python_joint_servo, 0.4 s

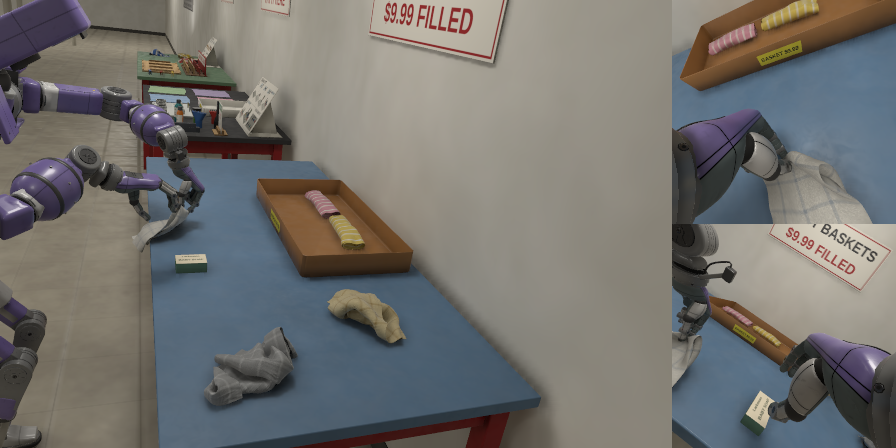R joints 44 66 -24 144 23 -63 58, 469 -194 167, 40 12 -91, 90 13 41, 49, tips 15 15 124, 21 79 125, 4 79 125, -13 80 122. L joints 112 30 -96 91 70 -73 85, 551 60 64, -32 -23 -92, -89 -27 37, 0, tips 13 -41 124, 16 -56 124, 6 -45 63, -10 -43 56. Torso joints 402. Base. Camera 427 -1517 694, 34 86 -37, 94 -32 12
right.servo_j([0.762, 1.158, -0.417, 2.508, 0.409, -1.100, 1.009])
right.gripper.move(0.049)
right.move_thumb(0.015, 0.015, 0.124)
right.move_index(0.021, 0.079, 0.125)
right.move_middle(0.004, 0.079, 0.125)
right.move_ring(-0.013, 0.080, 0.122)
left.servo_j([1.951, 0.527, -1.669, 1.581, 1.216, -1.268, 1.483])
left.gripper.move(0.000)
left.move_thumb(0.013, -0.041, 0.124)
left.move_index(0.016, -0.056, 0.124)
left.move_middle(0.006, -0.045, 0.063)
left.move_ring(-0.010, -0.043, 0.056)
torso.move(0.402)
base.move(0.000, 0.000, 0.000)

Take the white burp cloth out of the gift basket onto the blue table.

right.servo_j([0.737, 1.148, -0.421, 2.509, 0.373, -1.083, 1.017])
right.gripper.move(0.050)
right.move_middle(0.004, 0.080, 0.125)
left.servo_j([1.946, 0.509, -1.665, 1.541, 1.231, -1.262, 1.442])
left.move_thumb(0.017, -0.057, 0.118)
left.move_index(0.018, -0.043, 0.119)
left.move_ring(-0.010, -0.042, 0.056)
